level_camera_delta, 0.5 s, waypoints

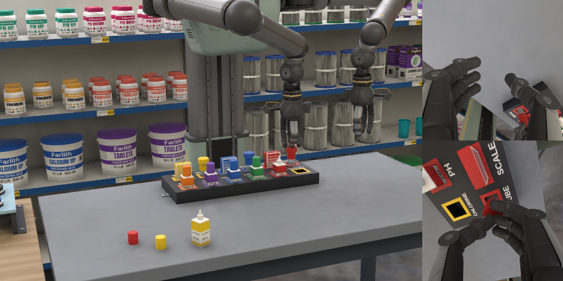R 248 504 1870, 1 100 -1, -3 1 100, 0, tips 0 -5 139, 23 5 143, 0 8 141, -23 5 143. L 472 469 1889, 0 100 -1, -43 -1 -90, 36, tips 0 28 145, 23 -26 147, 0 -26 147, -23 -25 147. Base. Camera 608, -1 25 97, 100 3 0

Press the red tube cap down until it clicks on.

R498501499501500500500t500502500i500502500m500500503r500502501 L501500500500500500499t500500500i500500500m500500500r500500500 B500500500
